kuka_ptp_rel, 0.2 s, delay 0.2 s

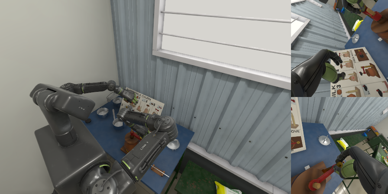R joints 100 -1 -106 103 77 -104 150, 411 20 216, 2 1 -100, 67 -75 1, 13, tips 22 34 123, 24 58 124, 8 67 125, -10 43 56, -22 41 51. L joints 81 70 -79 105 96 -41 -48, 543 276 280, 50 5 -87, -33 94 -13, 32, tips 15 -23 124, 23 -70 125, 7 -70 126, -10 -40 66, -22 -39 60. Torso joints 452. Base. Camera 6 -424 961, 56 59 -58, 73 -68 2

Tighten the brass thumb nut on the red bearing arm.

R: PTP_REL {A1 1.10, A2 2.60, A3 -0.98, A4 5.26, A5 -5.68, A6 4.67, A7 -8.34}
R: GRIP(24.7)
R: SET_thumb({thumb_x -1.6, thumb_y -5.5, thumb_z 0.4})
R: SET_index({index_x 0.1, index_y 7.1, index_z 0.4})
R: SET_middle({middle_x 0.1, middle_y 5.1, middle_z -0.7})
L: PTP_REL {A1 -0.10, A2 -0.15, A3 0.01, A4 -0.39, A5 0.27, A6 0.01, A7 -0.37}
L: GRIP(31.8)
